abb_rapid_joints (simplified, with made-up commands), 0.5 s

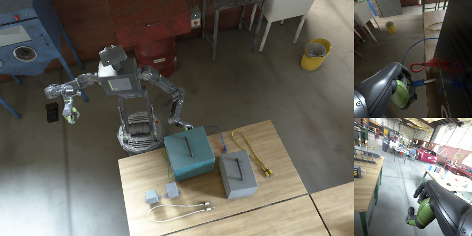R joints 52 78 -11 137 71 -90 72, 403 -301 367, 34 24 -91, 91 -34 25, 16, tips 17 25 106, 17 68 107, 6 44 74, -10 40 66, -21 39 59. L joints 14 46 -10 101 13 -108 139, 436 495 30, 45 9 -89, 54 -82 19, 0, tips 14 -37 106, 19 -54 109, 6 -45 62, -10 -43 55, -22 -42 51. Torso joints 475. Base. Camera 1454 428 2040, -51 -1 -86, 9 99 -6
T_ROB_R: MoveAbsJ [51.6,78.1,-10.5,136.6,71.1,-89.7,71.8], v10, fine, tool0;
T_ROB_R: g_MoveTo 15.6;
T_ROB_R: Set_thumb [17.1,25.3,106.2];
T_ROB_R: Set_index [17.3,67.9,107.4];
T_ROB_R: Set_middle [6.0,44.0,74.4];
T_ROB_R: Set_ring [-9.7,40.0,66.2];
T_ROB_R: Set_little [-21.5,39.0,59.3];
T_ROB_L: MoveAbsJ [13.6,46.0,-9.9,101.1,13.2,-107.8,139.4], v10, fine, tool0;
T_ROB_L: g_MoveTo 0.0;
T_ROB_L: Set_thumb [14.3,-36.7,106.2];
T_ROB_L: Set_index [18.8,-54.2,108.9];
T_ROB_L: Set_middle [6.2,-45.2,62.2];
T_ROB_L: Set_ring [-10.4,-43.4,55.4];
T_ROB_L: Set_little [-22.0,-42.3,50.6];
Set_torso [475.0];
Set_base [0.0,0.0,0.0];

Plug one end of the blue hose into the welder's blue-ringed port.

T_ROB_R: g_MoveTo 15.8;
T_ROB_R: Set_thumb [17.4,25.1,107.0];
T_ROB_R: Set_index [17.5,68.6,107.5];
T_ROB_R: Set_middle [6.0,44.3,75.0];
T_ROB_R: Set_ring [-9.7,40.0,66.0];
T_ROB_R: Set_little [-21.4,38.9,59.2];
T_ROB_L: MoveAbsJ [14.9,44.8,-11.0,102.2,12.3,-110.0,139.9], v30, fine, tool0;
T_ROB_L: g_MoveTo 0.5;
T_ROB_L: Set_thumb [18.4,-46.6,102.0];
T_ROB_L: Set_index [20.9,-44.1,102.8];
T_ROB_L: Set_middle [6.2,-44.5,62.9];
T_ROB_L: Set_ring [-10.5,-43.6,55.0];
T_ROB_L: Set_little [-21.6,-42.3,50.7];
